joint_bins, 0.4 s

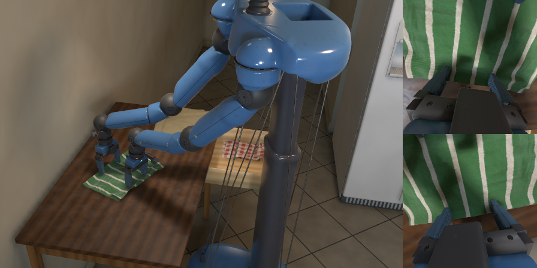R joints 10 31 47 2 -83 -149, 579 -293 823, -7 6 -100, 66 75 0, 94. L joints -47 35 40 -1 -70 5, 461 -189 823, 7 -6 -100, -66 -75 0, 94. Torso joints 776. Base. Camera 434 1367 2041, -14 -83 -54, -99 15 3

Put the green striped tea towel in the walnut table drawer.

128 129 126 128 129 128 255 128 129 125 128 129 128 254 128 128 128 128
